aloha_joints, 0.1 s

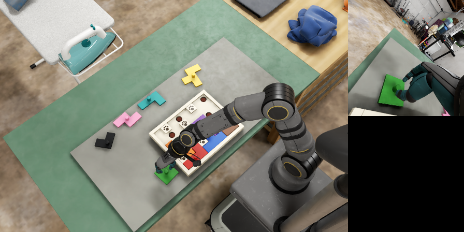R joints -4 27 36 116 28 13 -62, 378 320 56, 0 0 -100, 35 94 0, 14, tips 13 20 104, 13 58 106, 5 36 62. Torso joints 563. Base. Camera 4 559 1323, 36 -29 -89, -67 -75 -3
[-0.068, 0.472, 0.631, 2.018, 0.480, 0.224, -1.088, 0.18, 0.013, 0.020, 0.104, 0.013, 0.058, 0.106, 0.005, 0.036, 0.062, 0.563, 0.000, 0.000, 0.000]

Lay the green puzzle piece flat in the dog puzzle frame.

[-0.064, 0.490, 0.634, 2.019, 0.478, 0.209, -1.097, 0.18, 0.013, 0.020, 0.104, 0.013, 0.058, 0.106, 0.005, 0.036, 0.062, 0.563, 0.000, 0.000, 0.000]
